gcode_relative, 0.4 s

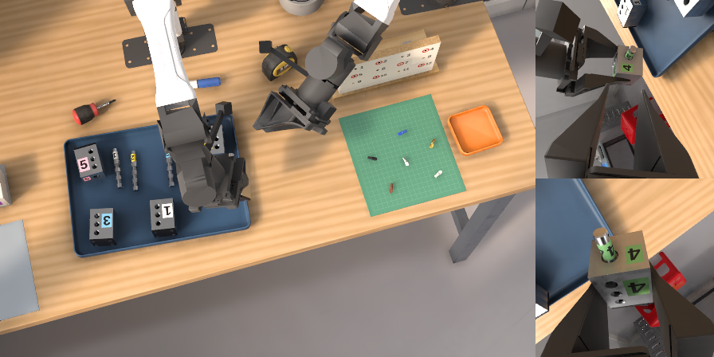R 430 -221 116, 27 30 -91, 22 91 36, 45. L 353 -148 171, 50 -72 -48, -11 50 -86, 32. Camera 982 -221 1671, -33 4 -94, 20 98 -3

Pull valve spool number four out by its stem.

T1 G91 G1 X-2.3 Y8.6 Z13.8 A5.4 B1.0 C-3.9 S34.7
T2 G91 G1 X1.1 Y-16.1 Z-0.5 A1.0 B-1.0 C-1.8 S32.1
